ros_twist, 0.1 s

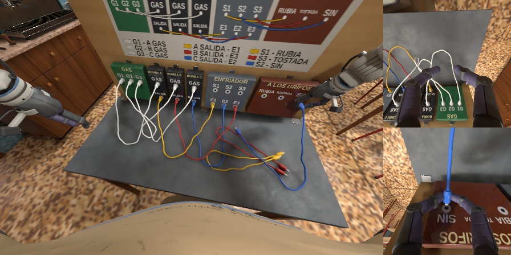R 492 -482 172, 32 -5 -94, 16 99 0, 11, tips 0 -13 145, 0 14 146. L 340 362 241, 21 -4 -98, 17 99 0, 27, tips 0 22 146, 0 -22 146. Base. Head 0 54. Camera 92 0 567, 58 0 -81, 0 -100 0

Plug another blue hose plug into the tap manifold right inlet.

right_twist: {linear: {x: 0.026, y: -0.007, z: 0.007}, angular: {x: 0.00, y: 0.05, z: 0.00}}
right_gripper: {position: 0.000}
right_thumb: {thumb_x: 0.000, thumb_y: 0.000, thumb_z: 0.000}
right_index: {index_x: 0.000, index_y: 0.000, index_z: 0.000}
left_twist: {linear: {x: 0.000, y: 0.000, z: 0.000}, angular: {x: 0.00, y: 0.00, z: 0.00}}
left_gripper: {position: 0.027}
left_thumb: {thumb_x: 0.000, thumb_y: 0.000, thumb_z: 0.000}
left_index: {index_x: 0.000, index_y: 0.000, index_z: 0.000}
cmd_vel: {linear: {x: 0.000, y: 0.000}, angular: {z: 0.00}}
head: {pan: 0.00, tilt: 0.00}
